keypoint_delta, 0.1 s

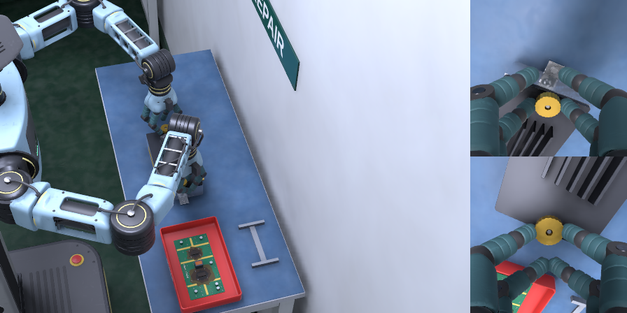R -81 1481 1140, 0 100 0, 74 0 67, 20, tips 19 -18 130, 19 19 130, -19 7 127, -19 -6 127. L -157 1481 1357, 0 100 -1, 77 1 63, 17, tips 19 17 131, 19 -17 131, -19 -20 132, -19 19 132. Base. Camera 2349, 2 77 64, 100 -3 0

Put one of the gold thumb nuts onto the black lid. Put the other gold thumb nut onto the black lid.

R489502495504499526495499475t500511496i500482493m500496498r500505498 L511501503509499478492499525t500500500i500500500m500507498r500494498 B500500500
